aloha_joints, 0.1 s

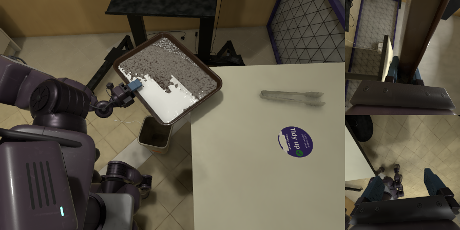R joints -10 138 21 107 125 -57 28, 628 -367 973, 0 1 -100, 0 -100 -1, 94. L joints -44 35 3 136 -86 -57 37, 270 499 824, 78 63 2, -2 -1 100, 22. Torso joints 122. Camera 467 -10 1537, -6 46 -89, 100 1 -7
[-0.773, 0.617, 0.058, 2.378, -1.507, -1.003, 0.641, 0.23, -0.173, 2.404, 0.372, 1.865, 2.174, -1.003, 0.496, 1.00, 0.122]

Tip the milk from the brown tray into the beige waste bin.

[-0.822, 0.582, 0.048, 2.373, -1.545, -1.050, 0.687, 0.00, -0.174, 2.404, 0.372, 1.865, 2.173, -1.002, 0.496, 1.00, 0.123]
